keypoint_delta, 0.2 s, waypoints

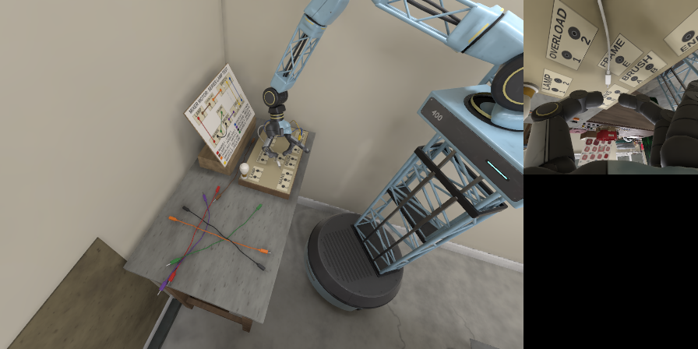R 138 829 760, 16 90 -40, 97 -7 25, 23, tips 0 -24 158, 30 125 157, 0 22 160, -30 125 156. Base. Camera 1732, 5 79 61, 100 -6 0

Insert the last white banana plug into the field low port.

R501505500494500495503499497t500499500i500499500m500500500r500500500 B500500500
